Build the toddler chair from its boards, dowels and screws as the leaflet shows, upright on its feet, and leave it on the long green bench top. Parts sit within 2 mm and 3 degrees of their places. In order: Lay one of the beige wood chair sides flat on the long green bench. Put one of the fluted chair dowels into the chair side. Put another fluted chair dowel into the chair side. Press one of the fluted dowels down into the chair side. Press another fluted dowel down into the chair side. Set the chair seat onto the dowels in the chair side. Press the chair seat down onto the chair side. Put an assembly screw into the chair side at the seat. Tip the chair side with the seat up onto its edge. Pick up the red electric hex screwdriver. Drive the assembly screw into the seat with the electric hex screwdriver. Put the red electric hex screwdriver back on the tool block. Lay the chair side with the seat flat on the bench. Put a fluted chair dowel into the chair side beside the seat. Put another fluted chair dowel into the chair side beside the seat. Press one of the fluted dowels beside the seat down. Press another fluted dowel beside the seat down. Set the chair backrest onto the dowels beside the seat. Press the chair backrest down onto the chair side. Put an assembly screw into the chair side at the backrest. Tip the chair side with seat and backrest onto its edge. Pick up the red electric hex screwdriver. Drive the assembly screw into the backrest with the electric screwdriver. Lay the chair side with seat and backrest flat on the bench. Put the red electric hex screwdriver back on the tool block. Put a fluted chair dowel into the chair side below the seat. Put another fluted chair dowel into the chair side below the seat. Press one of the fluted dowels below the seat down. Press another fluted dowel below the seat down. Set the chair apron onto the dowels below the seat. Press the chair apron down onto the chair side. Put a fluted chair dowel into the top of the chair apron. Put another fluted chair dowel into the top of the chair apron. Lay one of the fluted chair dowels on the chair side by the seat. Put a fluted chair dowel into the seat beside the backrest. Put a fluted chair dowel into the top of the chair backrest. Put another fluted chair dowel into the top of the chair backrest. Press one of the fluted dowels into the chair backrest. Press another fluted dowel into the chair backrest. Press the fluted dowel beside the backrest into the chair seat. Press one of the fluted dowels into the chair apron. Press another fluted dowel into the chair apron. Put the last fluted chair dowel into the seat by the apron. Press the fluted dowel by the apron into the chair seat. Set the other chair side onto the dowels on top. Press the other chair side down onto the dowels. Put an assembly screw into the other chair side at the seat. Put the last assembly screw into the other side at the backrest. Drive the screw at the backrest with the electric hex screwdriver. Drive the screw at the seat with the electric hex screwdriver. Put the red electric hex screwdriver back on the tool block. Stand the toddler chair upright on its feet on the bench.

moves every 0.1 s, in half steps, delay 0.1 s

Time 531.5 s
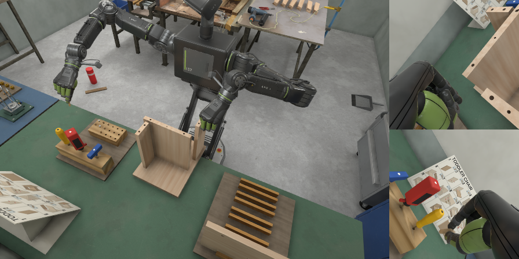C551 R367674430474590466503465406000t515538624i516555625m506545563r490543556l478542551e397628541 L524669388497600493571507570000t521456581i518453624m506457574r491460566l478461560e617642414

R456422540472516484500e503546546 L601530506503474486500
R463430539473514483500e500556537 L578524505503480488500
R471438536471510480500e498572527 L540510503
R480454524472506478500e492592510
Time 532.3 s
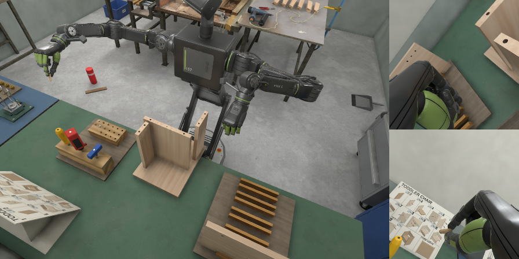C551 R355649440493575434476435428000t515537624i516555625m506545563r490543556l478542551e396657551 L545675389509600495557499582000t521456581i518453624m506457574r491460566l478461560e629645425

R551496447490480481500
R567498430495476485500
R576502423500474489500
R582502425505476493500
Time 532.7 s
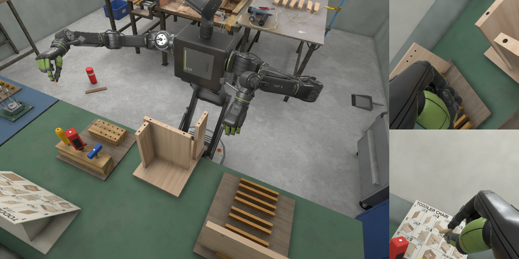C551 R365649429513570429476433430000t515537624i516555625m506545563r490543556l478542551e394667539 L545675389509600495557499582000t521456581i518453624m506457574r491460566l478461560e629645424

R587504434509476499500
R590504441511478504500
R594506447514478508500
R597508451515480510500
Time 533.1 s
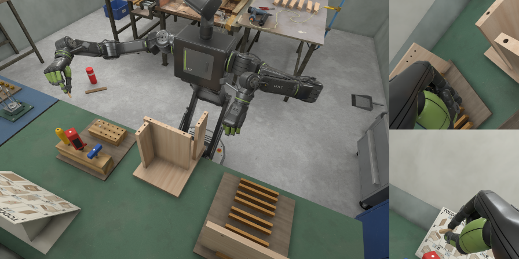C551 R384650414526574438488438422000t515537624i516555625m506545563r490543556l478542551e393671522 L545675389509600495557499582000t521456581i518453624m506457574r491460566l478461560e629645424

R599510451516482513500
R599512451518482514500
R600510454521482517500
R600506454522484522500
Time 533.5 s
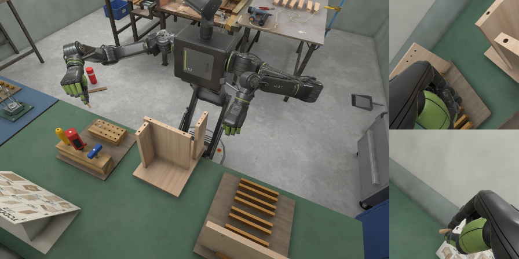C551 R404654404527583452505449414000t515537624i516555625m506545563r490543556l478542551e394670508 L545675389509600495557499582000t521456581i518453624m506457574r491460566l478461560e629645424

R601504452521486523500
R600506454520488525500t502511497i501491497
R599506458521488528500
R597504463520490530500
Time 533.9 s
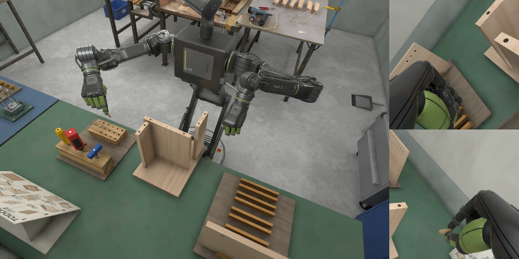C551 R425656394516594469522466409000t515537624i516555626m506545563r490543556l478542551e399665489 L545675389509600495557499582000t521456581i518453624m506457574r491460566l478461560e629645424

R592502470518492531500
R586500479515494532500e543450435
R580500489514498534500
R570504498511500532500
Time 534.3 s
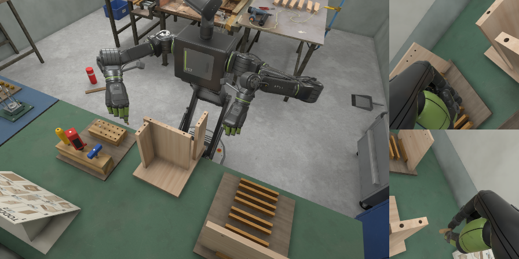C551 R444658387495599484533486407000t515538624i516556626m506545563r490543556l478542551e409655473 L546675389509600495557499582000t521456581i518453624m506457574r491460566l478461560e629645425

R551520501507500525500
R532536502505498515500
R512528503501498507500
hold
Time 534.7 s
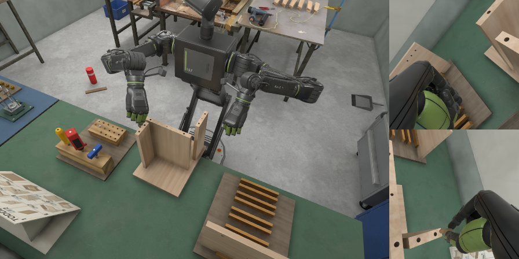C551 R455662386477597490535499406000t515538624i516556626m506545563r490543556l478542551e416650465 L546675389508600495557499582000t521456581i518453624m506457574r491460566l478461560e629645424

hold
hold
hold
hold
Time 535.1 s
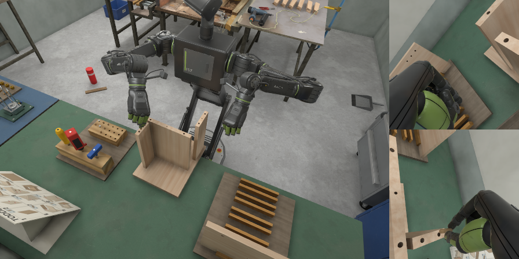C551 R456664386476596490536499407000t515538624i516556626m506545563r490543556l478542551e416651465 L545675389509600495557499582000t521456581i518453624m506457574r491460566l478461560e629645424

R497498503 L497498503
R494500504
L496498505
hold
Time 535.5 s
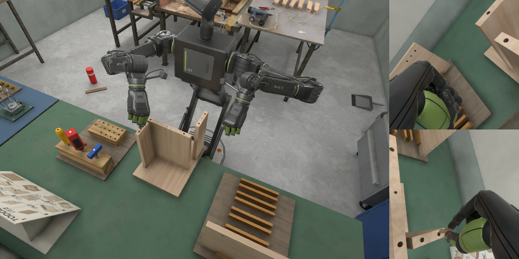C551 R455664386476597490536499407000t515538624i516556626m506545563r490543556l478542551e415651466 L545675389509600495557499582000t521456581i518453624m506457574r491460566l478461560e629645424

hold
Ri502489496
R497500503
R489508500
R487512499
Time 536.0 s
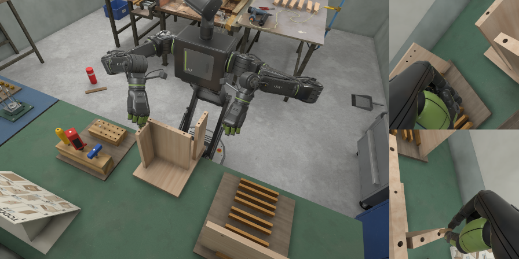C551 R455664386476597490536499407000t515538625i516556626m506545563r490543556l478542551e415651466 L545676389509600495557499582000t521456581i518453624m506457574r491460566l478461560e629645424

R491506501
R497500503
hold
hold
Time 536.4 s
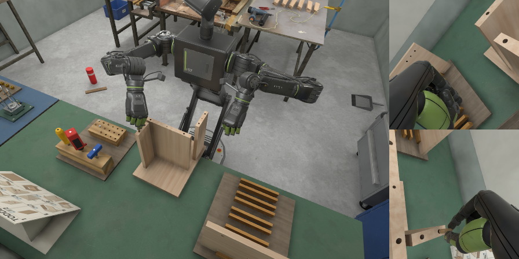C551 R453666386476597490536499407000t515538625i516555626m506545563r490543556l478542551e415653466 L545676389509600495557499582000t521456581i518453624m506457574r491460566l478461560e629645424

R499500502
hold
R499504502
R499508504
R499510504
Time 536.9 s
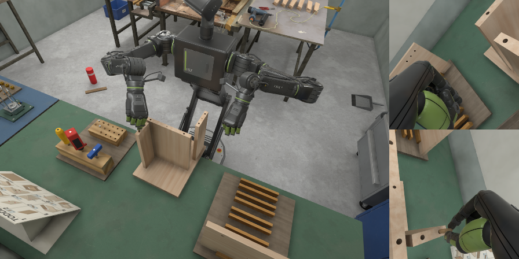C551 R454667386476597490536499407000t515538625i516555626m506545563r490543556l478542551e415653466 L545676389509600495557499582000t521456581i518453624m506457574r491460566l478461560e629645424

R499510504
hold
hold
hold
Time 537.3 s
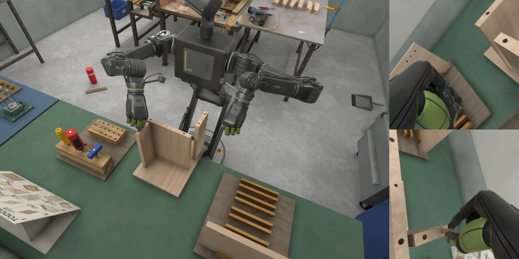C551 R453668386476596490535499407000t515538624i516556626m506545563r490543556l478542551e414654467 L545675389508600495557499582000t521456581i518453624m506457574r491460566l478461560e629645424

Rt502505498i501495498
Rt500501500i500500501
Rt500498500i500502500
Rt500496500i500503499
Rt500493500i499506499m500500502r500499502l500499501
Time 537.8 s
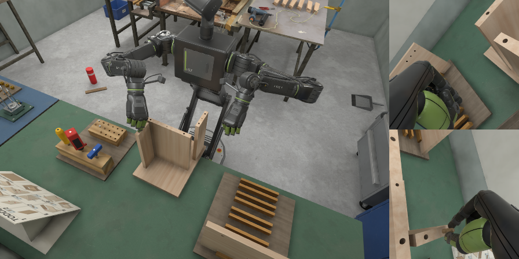C551 R453669386476597490536499407000t514536625i516558626m506545563r490543556l478542551e414654467 L545676389509600495557499582000t521456581i518453624m506457574r491460566l478461560e628645424

Rt500495500i499506499m500497504r500498504l501498505
Ri499503500m500499507r500499503l500499503
Rm500500504r500499506l501498503
R496484505m500500503l501498503
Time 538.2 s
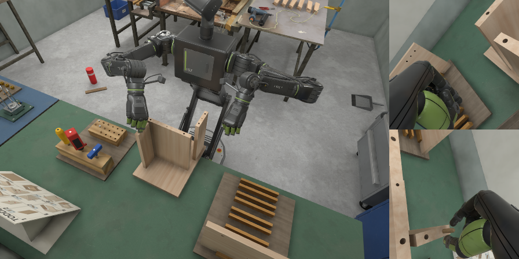C551 R454669386476597490536499407007t514531624i515563625m506543569r490541560l478540555e414654467 L545676389509600495557499582000t521456581i518453624m506457574r491460566l478461560e629645424

R489460511i500499500m500500502r500499505
R474464526m500500502r500500502
R451496547m500500502r500500502l500500501
R437528561m500500502
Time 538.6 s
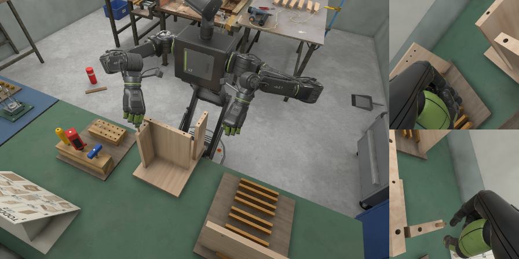C551 R450664389476596490536499407007t515531624i515563625m507543571r490540565l479538558e413652468 L545676389508600495557499582000t521456581i518453624m506457574r491460566l478461560e629645424

R434548562m500500502l500501501
R440558558
R446562554m500501502l500501501
R446564554e463528580 L502498501
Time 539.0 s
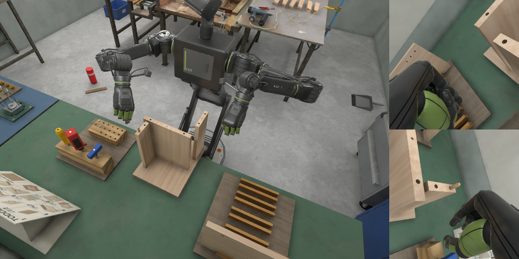C551 R436675402476596490536499407007t515531624i515563625m507543573r490540566l478539559e402660483 L545675389509600495557499582000t521456581i518453624m506457574r491460566l478461560e628645424

R445562556e468524584
R443562555
R443564555
R444564553
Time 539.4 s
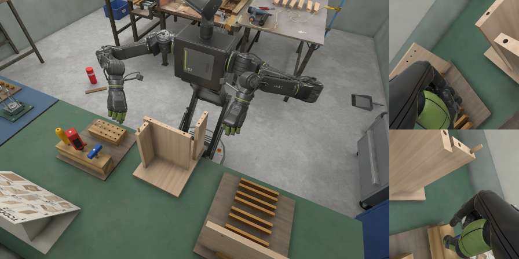C551 R425689413476596490536499407007t515531624i515563625m507544574r490540566l478539559e395666501 L545675389509600495557499582000t521456581i518453624m506457574r491460566l478461560e629645424

R446562554
R446562554
R445564556
R445564556
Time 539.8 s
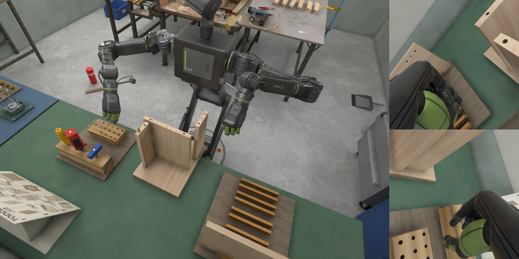C551 R413703425476596490536499407007t515531624i515563625m507544574r490540566l478539559e392669520 L545675389509600495557499582000t521456581i518453624m506457574r491460566l478461560e629645424

R444562553
R444562553
R446564554
R459548544
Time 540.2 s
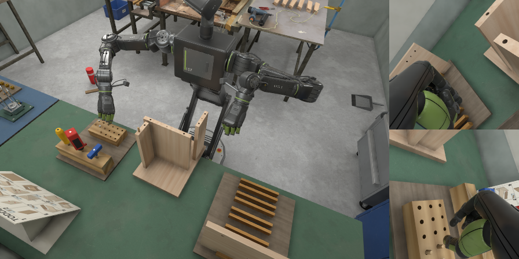C551 R401717436476597490535499407007t515531624i515563625m507544574r490540566l478539559e393667535 L545675389509600495557499582000t521456581i518453624m506457574r491460566l478461560e629645424

R480522522
hold
R502498501502500501500
hold
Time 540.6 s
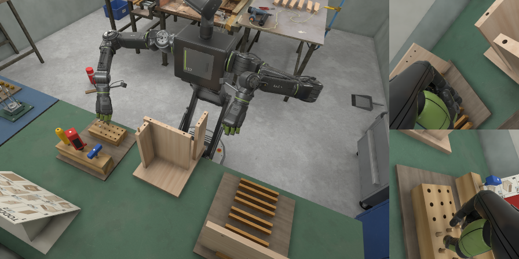C551 R396722440476597490535499407007t515531624i515563625m507544574r490540566l478539559e394665541 L545675389509600495557499582000t521456581i518453624m506457574r491460566l478461560e629645424

hold
R499512504
R494524509
R497528507
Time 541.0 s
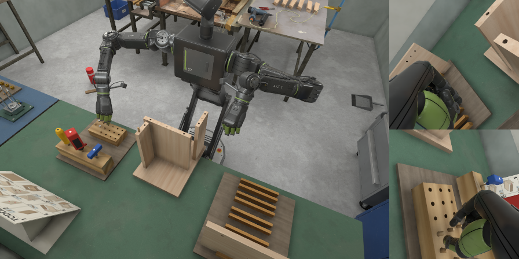C551 R396724441476597491535500406007t515531624i515563625m507544574r490540566l478539559e394665540 L545675389509600495557499582000t521456581i518453624m506457574r491460566l478461560e629645424

R499522504
R501514503
hold
hold
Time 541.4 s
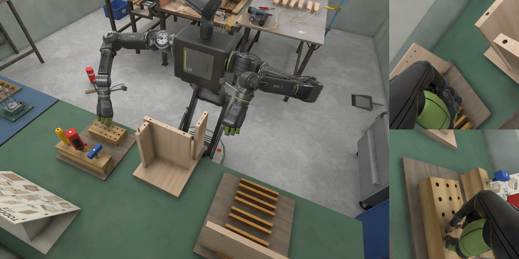C551 R395728441476597490535500407007t515531624i515563625m507544574r490540566l478539559e394666541 L545675389509600495557499582000t521456581i518453624m506457574r491460566l478461560e629645424

hold
hold
hold
R502496501
R503496499
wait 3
R499498502
R499500504t501505500i501495500
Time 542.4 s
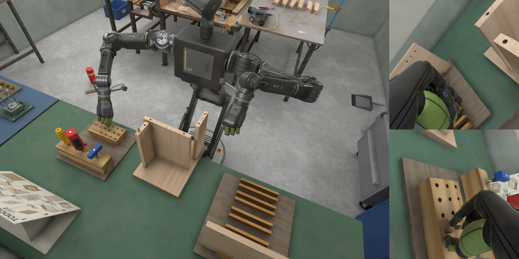C551 R396728441476597490535500406007t515531624i515563625m507544574r490540566l478539559e394666540 L545675389509600495557499582000t521456581i518453624m506457574r491460566l478461560e629645424

hold
Rt500505500i500495500
Rt500505500i500495500
Rt500505500i501495500
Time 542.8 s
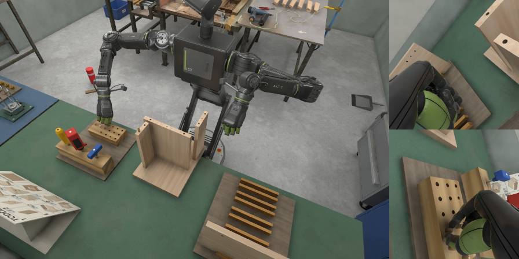C551 R395728441476597490535500406000t515535624i516558626m507544575r490540566l478539559e394666541 L545675389509600495557499582000t521456581i518453624m506457574r491460566l478461560e629645424

Rt500502499i500498499
Rt501505497i501494497m500500498r500500498l501500499
Rm500500497r500500497l501500497
Rt501506498i501493498m500500497r500500497
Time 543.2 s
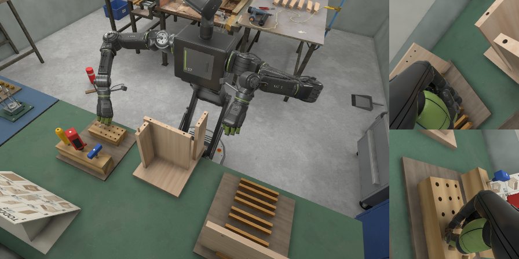C551 R395728441476597490535500406000t515537624i516556625m507544574r490540566l479539559e394666541 L545675389509600495557499582000t521456581i518453624m506457574r491460566l478461560e629645424

Ri501494499m500500497r500500497l500500497
Rm500500497r500500497
Rm500500497l500501498
hold
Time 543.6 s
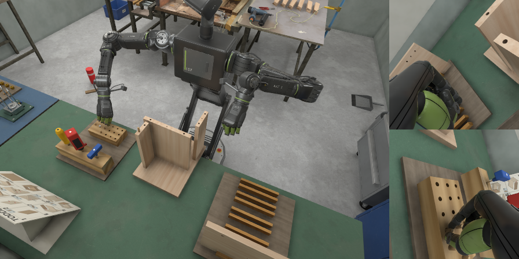C551 R395728441476597490535500406000t515537624i516556626m507544570r490540562l479539555e394666541 L545675389509600495557499582000t521456581i518453624m506457574r491460566l478461560e629645424

Rm500500497r500501498l500501499
hold
hold
hold
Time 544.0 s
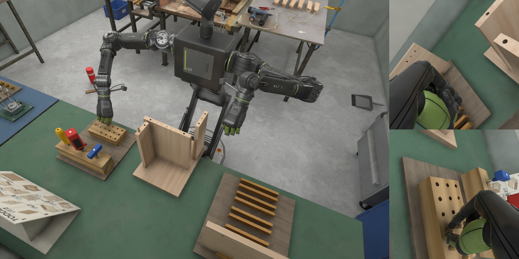C551 R395728441476597490535500406000t515537624i516556626m507544567r490541559l478541554e394666541 L545675389509600495557499582000t521456581i518453624m506457574r491460566l478461560e629645424

hold
hold
R501492503
R501486503
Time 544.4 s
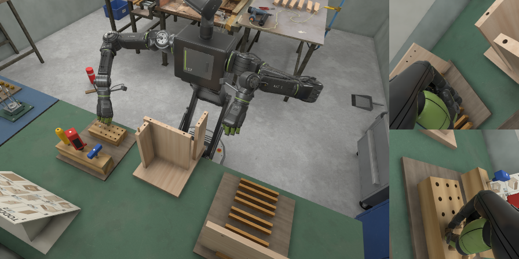C551 R395728441476597490535500406000t515537624i516556626m507544566r490541559l478541554e394666541 L545675389509600495557499582000t521456581i518453624m506457574r491460566l478461560e629645424

R499486502
hold
hold
R502498501
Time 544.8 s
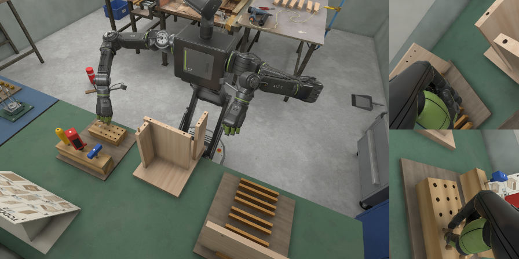C551 R395726441476597490535500406000t515537624i516556626m507544566r490541559l478541554e394665541 L545675389509600495557499582000t521456581i518453624m506457574r491460566l478461560e629645424

hold
hold
hold
R501478503t500508498i501492497r500501499
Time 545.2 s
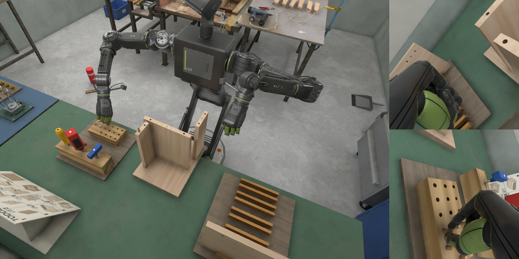C551 R395726441476597490535500406000t515537624i516556626m507544566r490541559l478541554e394666541 L545675389509600495557499582000t521456581i518453624m506457574r491460566l478461560e629645424

R502456501t501510497i502490496m500501499l500500498
R514442493i502489496m500501498r499501498l500501498
R529438481m500501498
R548432467m500500498r500501498l500501499
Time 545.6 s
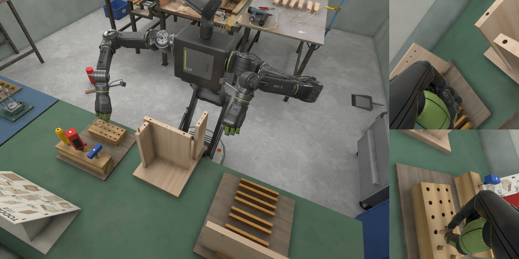C551 R395721441476597490535499406000t515537624i517555625m507545566r490542558l478541553e394664541 L545675389509600495557499582000t521456581i518453624m506457574r491460566l478461560e629645424

R560430457e492508451
R564430454
R564430454
R565430455
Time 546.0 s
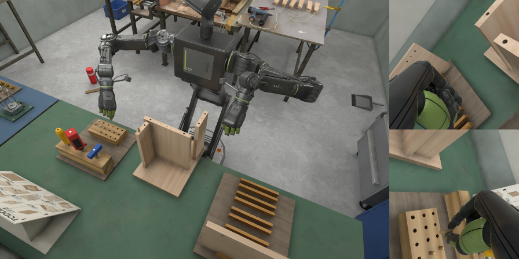C551 R408705432476597490535500407000t515537624i517555625m507545563r490543556l478542551e392666531 L545675389509600495557499582000t521456581i518453624m506457574r491460566l478461560e629645424

R565428455
R565428455
R565430457
R565430457
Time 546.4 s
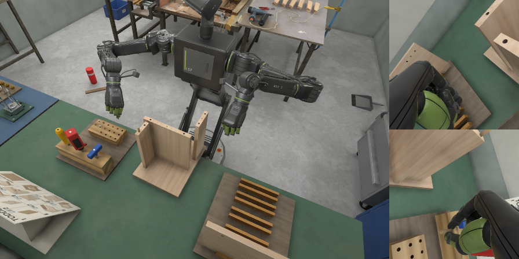C551 R421690422476597491536500407000t515537624i517555625m507545563r490543556l478542551e393667512 L545675389509600495557499582000t521456581i518453624m506457574r491460566l478461560e629645424

R565430455
R565430455
R565430457498500499500
R565432457
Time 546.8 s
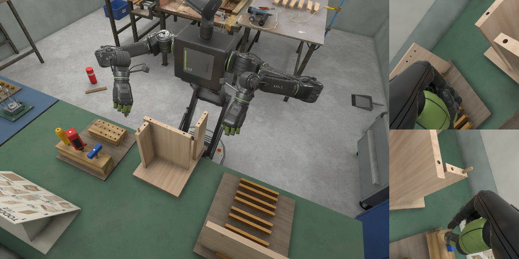C551 R435675412476597491536500407000t515537624i517555625m507545563r490543556l478542551e398662492 L545675389509600495557499582000t521456581i518453624m506457574r491460566l478461560e629645424

R568438454e542452422
R573446452
R572458454t502511497i501490496m500500499
R555488466
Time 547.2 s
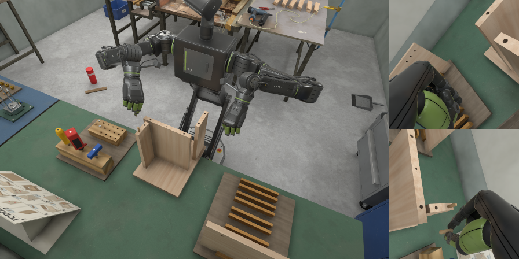C551 R448663403476597490536500407000t515537624i517555625m507545563r490543556l478542551e407652475 L545676389509600495557499582000t521456581i518453624m506457574r491460566l478461560e629645424

R532518480
R510520496
hold
R499498504
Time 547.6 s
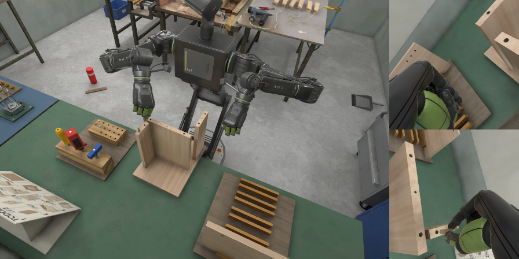C551 R459663395476597490536500407000t515537624i516555625m507545563r490543556l478542551e413651468 L545676389508600495557499582000t521456581i518453624m506457574r491460566l478461560e628645424

hold
R499500502
R496510499
R495520496
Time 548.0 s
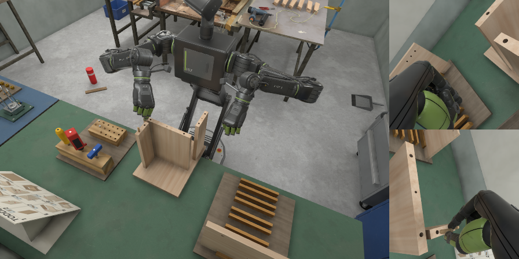C551 R459663396476597490536499407000t515537624i516555625m507545562r490543556l478542551e413652468 L545675389508600495557499582000t521456581i518453624m506457574r491460566l478461560e629645424

R496514499
R497504501
hold
hold
